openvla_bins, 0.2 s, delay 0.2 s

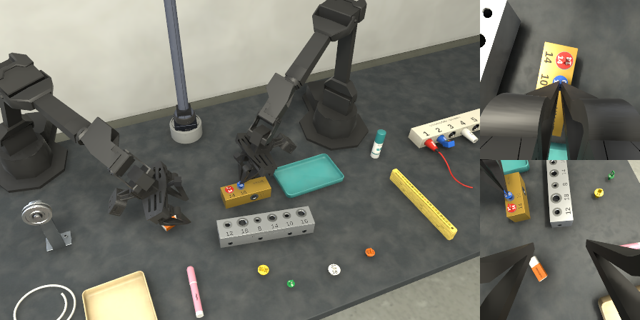R -129 114 970, 53 53 66, 16 70 -70, 66. L 10 54 1128, -30 78 55, -45 -63 64, 1. Camera 1693, -1 -71 -71

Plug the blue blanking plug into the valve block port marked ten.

128 128 128 128 128 128 254 128 131 131 129 128 127 0
